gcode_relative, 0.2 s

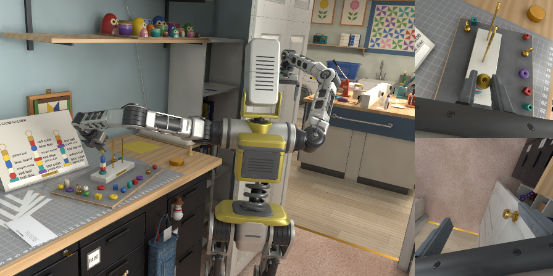R 471 -173 394, 0 0 -100, 0 100 0, 110. L 176 665 158, 63 -22 -74, -33 -94 0, 23. Base. Camera -1425 215 719, 96 -1 -29, 1 -100 7

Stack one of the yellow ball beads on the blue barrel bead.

T2 G91 G1 X-0.6 Y0.0 Z-13.1 A0.0 B-0.1 C-0.2 S38.0
